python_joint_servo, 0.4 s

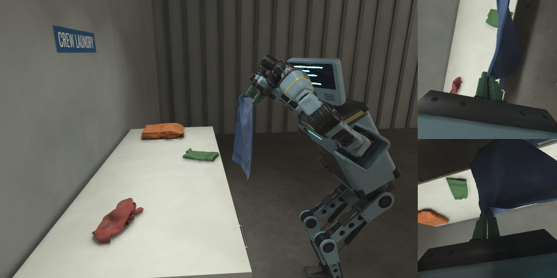R joints 163 25 -79 85 94 -103 -118, 532 -121 1255, 58 0 -82, 2 100 1, 5. L joints 154 30 -71 89 98 -91 -30, 534 92 1248, 54 -35 -77, -82 0 -57, 4. Torso joints 327. Base. Camera 825 1446 1489, -4 -95 -29, -100 5 -2
right.servo_j([2.842, 0.443, -1.386, 1.488, 1.635, -1.796, -2.060])
right.gripper.move(0.005)
left.servo_j([2.696, 0.532, -1.231, 1.560, 1.704, -1.581, -0.532])
left.gripper.move(0.004)
torso.move(0.327)
base.move(0.000, 0.000, 0.000)

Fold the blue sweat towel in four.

right.servo_j([2.768, 0.474, -1.389, 1.569, 1.644, -1.783, -2.009])
right.gripper.move(0.004)
left.servo_j([2.619, 0.568, -1.238, 1.647, 1.695, -1.553, -0.488])
left.gripper.move(0.006)
